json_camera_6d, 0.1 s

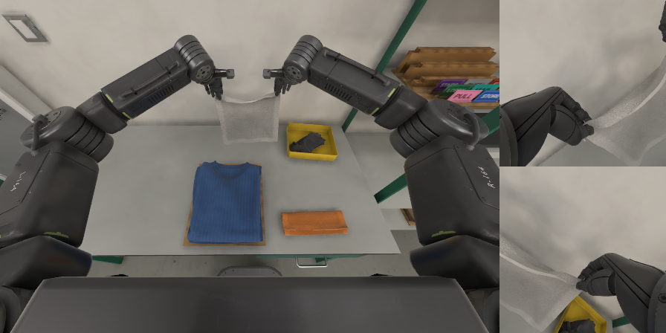R 98 -252 583, -8 46 89, 0 -89 46, 2, tips 14 45 103, 17 59 105, 4 61 105, -11 55 102, -23 57 91. L -105 -252 583, 7 46 89, 1 89 -46, 0, tips 13 -26 104, 18 -39 104, 3 -39 106, -11 -38 102, -23 -40 91. Base. Head 0 54. Camera 824, 0 -58 -82
{"right": {"position": [0.098, -0.252, 0.583], "rotation": [-0.997, -0.037, -0.065, 0.003, -0.888, 0.461], "gripper": 0.002, "thumb": [0.014, 0.045, 0.103], "index": [0.017, 0.059, 0.105], "middle": [0.004, 0.061, 0.105], "ring": [-0.011, 0.055, 0.102], "little": [-0.023, 0.057, 0.091]}, "left": {"position": [-0.105, -0.252, 0.583], "rotation": [0.998, -0.042, -0.054, 0.013, 0.888, -0.460], "gripper": 0.000, "thumb": [0.013, -0.026, 0.104], "index": [0.018, -0.039, 0.104], "middle": [0.003, -0.039, 0.106], "ring": [-0.011, -0.038, 0.102], "little": [-0.023, -0.040, 0.091]}, "base": [0.000, 0.000, 0.000], "head": [-0.001, 0.951]}

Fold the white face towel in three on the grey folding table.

{"right": {"position": [0.098, -0.252, 0.583], "rotation": [-0.997, -0.037, -0.065, 0.003, -0.888, 0.460], "gripper": 0.000, "thumb": [0.017, 0.071, 0.086], "index": [0.017, 0.040, 0.100], "middle": [0.004, 0.052, 0.103], "ring": [-0.011, 0.056, 0.102], "little": [-0.023, 0.057, 0.092]}, "left": {"position": [-0.105, -0.252, 0.582], "rotation": [0.998, -0.043, -0.054, 0.014, 0.888, -0.460], "gripper": 0.000, "thumb": [0.017, -0.058, 0.089], "index": [0.015, -0.021, 0.095], "middle": [0.005, -0.028, 0.100], "ring": [-0.011, -0.039, 0.102], "little": [-0.024, -0.040, 0.092]}, "base": [-0.017, -0.055, -0.002], "head": [-0.001, 0.951]}
